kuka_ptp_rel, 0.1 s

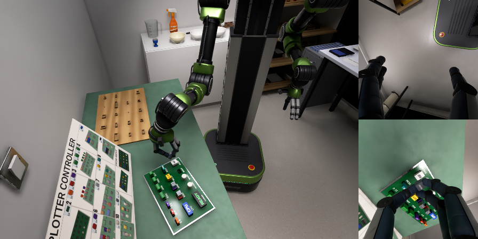R joints 13 24 92 -27 -101 -120, 591 -362 940, 0 18 -98, -17 97 18, 0, tips 0 -9 144, 12 15 146, -12 1 144. L joints 0 -52 138 0 -105 0, 164 221 832, 37 0 -93, -93 0 -37, 126, tips 0 75 145, 12 -74 147, -12 -74 147. Torso joints 644. Base. Camera 1067 -228 1594, -71 -13 -69, -14 99 -4

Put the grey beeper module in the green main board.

R: PTP_REL {A1 -0.68, A2 0.20, A3 -2.04, A4 -0.11, A5 1.46, A6 1.11}
R: GRIP(0.0)
